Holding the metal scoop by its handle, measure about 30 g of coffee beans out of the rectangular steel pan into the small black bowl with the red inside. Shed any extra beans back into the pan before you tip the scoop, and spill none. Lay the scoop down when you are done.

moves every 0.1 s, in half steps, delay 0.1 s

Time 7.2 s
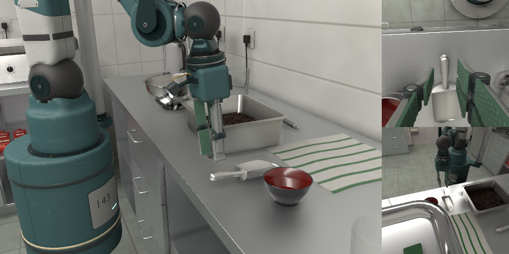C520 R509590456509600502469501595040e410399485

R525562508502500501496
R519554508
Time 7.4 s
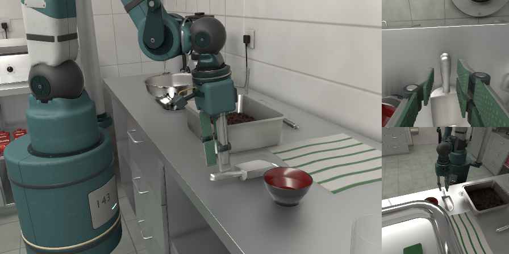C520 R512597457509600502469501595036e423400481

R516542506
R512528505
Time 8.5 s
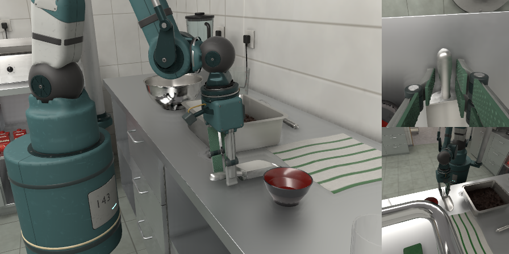C520 R516605459508600503469500595036e436402478

R506500502
R504500501
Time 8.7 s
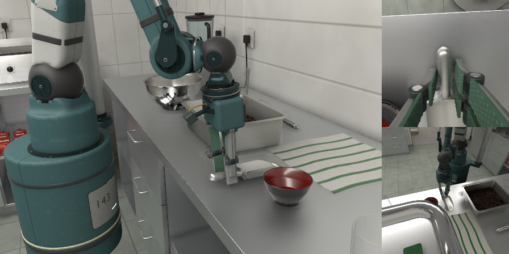C520 R517605459508600502469500595027e437402478

hold
R500500500500500500473
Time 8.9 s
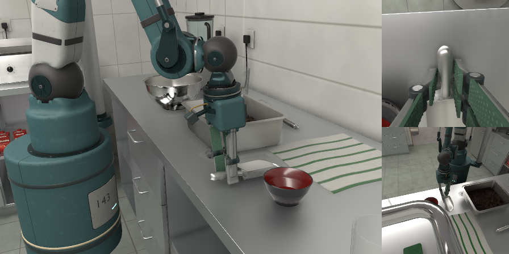C520 R517605459508600502469500595027e437403478

R500500500
hold
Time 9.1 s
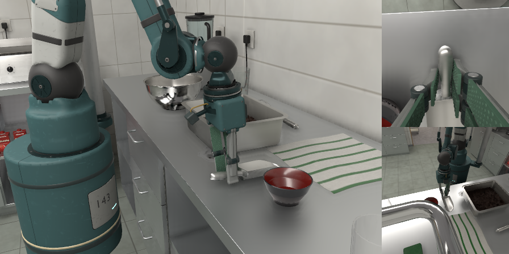C520 R517605459508600502469500595019e437403478

hold
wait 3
R500494500
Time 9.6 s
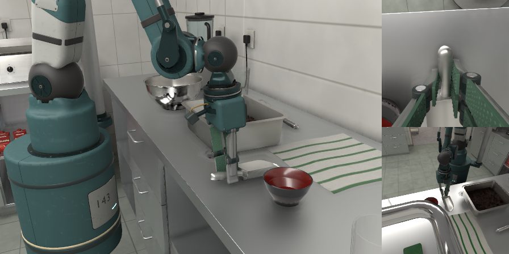C520 R517605459508600502469500595019e437403478

R500484500
R500470500
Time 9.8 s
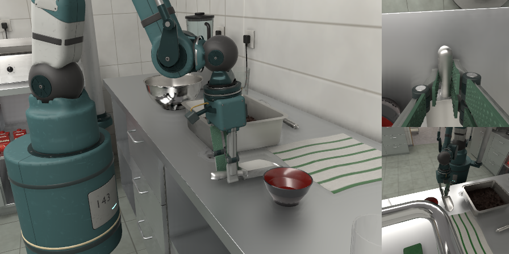C520 R517602459508600502469500595019e435402479

R500456500
R500440500
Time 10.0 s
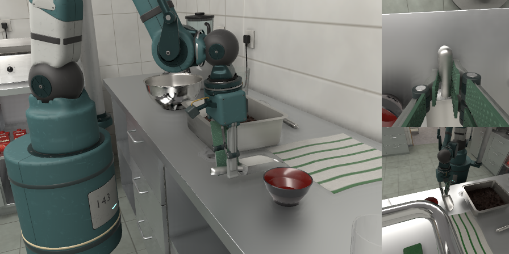C520 R517598459507600503469500595019e428401480

R499430502
R497424500
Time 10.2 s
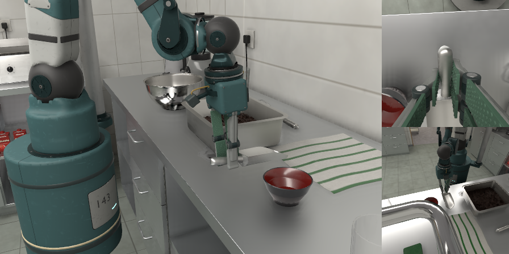C520 R517590459507600503469500595019e417399484

R500424500
R500434500
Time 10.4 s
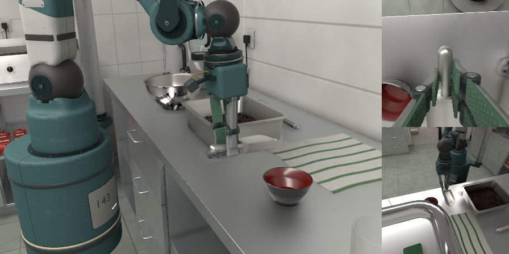C520 R517581459507600502469500595019e405399487

R500448500
R500470500
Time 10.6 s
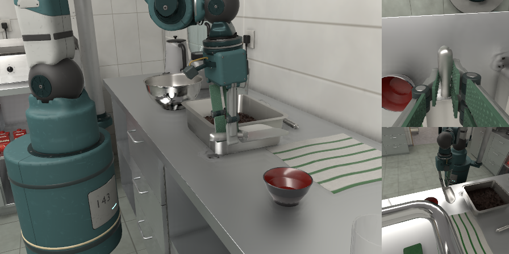C520 R517574459508600502469500595019e398399489

hold
hold
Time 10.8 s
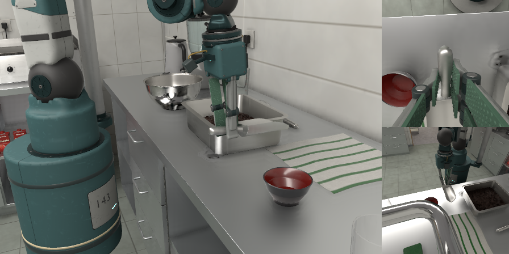C520 R517574459508600502469500595019e396399489

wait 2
R501498498
Re486510504
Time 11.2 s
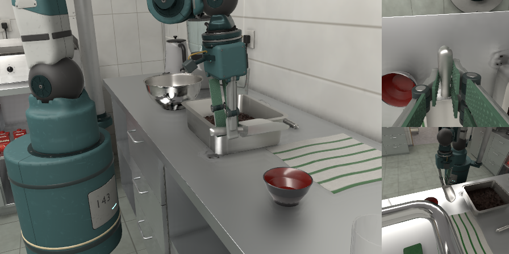C520 R517574459508600502469500595019e396399489

R500498500e476522506
Re468528510
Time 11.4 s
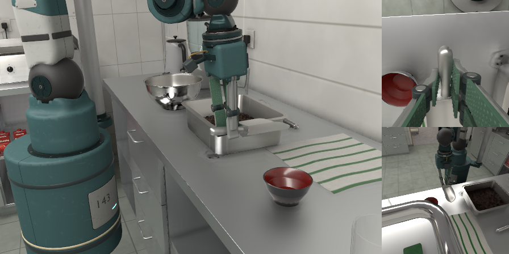C520 R517574459508600502469500595019e394401490

Re465532510
Re464538512
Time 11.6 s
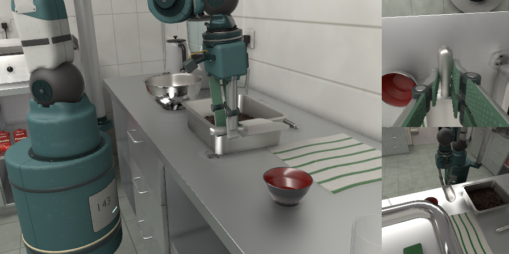C520 R517574459508600502469500595019e391405491

Re461542512
Re461544512
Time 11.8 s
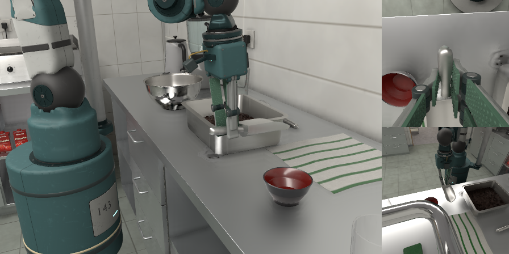C520 R517574459508600502469500595019e387409492

Re461546512
Re463546510
